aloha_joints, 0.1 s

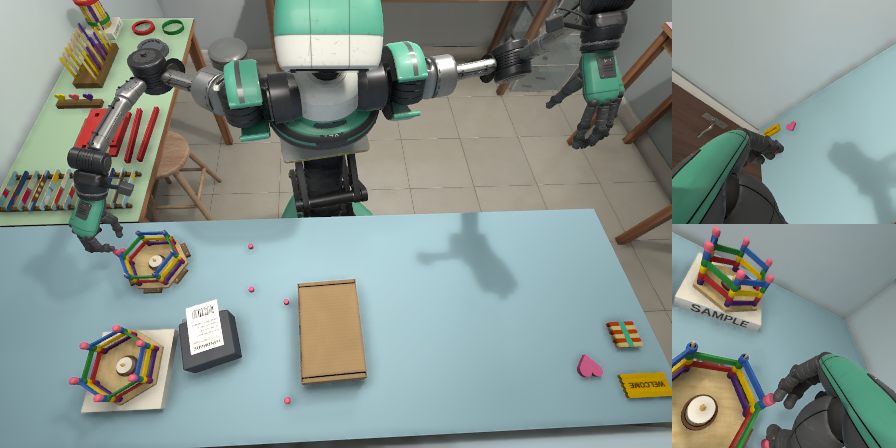R joints 104 133 -90 119 75 -59 25, 290 -607 120, 1 1 -100, 81 -58 0, 24, tips 15 28 124, 23 66 125, 6 66 125, -10 40 66, -21 39 60. L joints 111 93 -45 105 96 -106 13, 359 458 400, 1 0 -100, -100 0 -1, 96, tips 15 12 123, 21 -106 124, 4 -106 125, -13 -107 122, -28 -104 102. Torso joints 193. Base. Camera 780 -130 912, -47 11 -88, 20 98 1
[1.934, 1.632, -0.787, 1.827, 1.681, -1.856, 0.224, 1.00, 0.015, 0.012, 0.123, 0.021, -0.106, 0.124, 0.004, -0.106, 0.125, -0.013, -0.107, 0.122, -0.028, -0.104, 0.102, 1.813, 2.329, -1.567, 2.084, 1.315, -1.026, 0.441, 0.24, 0.015, 0.028, 0.124, 0.023, 0.066, 0.125, 0.006, 0.066, 0.125, -0.010, 0.040, 0.066, -0.021, 0.039, 0.060, 0.193, 0.000, 0.000, 0.000]

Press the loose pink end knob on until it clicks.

[1.934, 1.631, -0.787, 1.827, 1.680, -1.856, 0.224, 1.00, 0.015, 0.012, 0.123, 0.021, -0.106, 0.124, 0.004, -0.106, 0.125, -0.013, -0.107, 0.122, -0.028, -0.104, 0.102, 1.810, 2.330, -1.583, 2.084, 1.305, -1.009, 0.444, 0.24, 0.015, 0.028, 0.124, 0.023, 0.066, 0.125, 0.006, 0.066, 0.125, -0.010, 0.040, 0.066, -0.022, 0.039, 0.060, 0.193, 0.000, 0.000, 0.000]
